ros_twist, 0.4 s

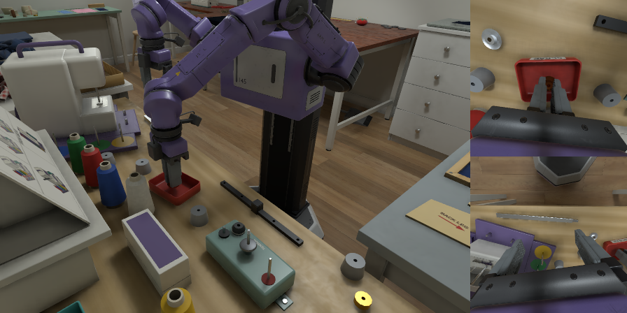R 378 -190 163, 0 0 -100, 0 100 0, 94. L 549 57 38, 0 0 -100, 19 98 0, 14. Base. Camera 932 574 498, -65 -54 -53, -64 77 1

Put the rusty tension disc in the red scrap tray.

right_twist: {linear: {x: 0.000, y: 0.000, z: 0.000}, angular: {x: 0.00, y: 0.00, z: 0.00}}
right_gripper: {position: 0.094}
left_twist: {linear: {x: 0.001, y: 0.000, z: -0.024}, angular: {x: 0.00, y: 0.01, z: 0.00}}
left_gripper: {position: 0.026}
cmd_vel: {linear: {x: 0.000, y: 0.000}, angular: {z: 0.000}}
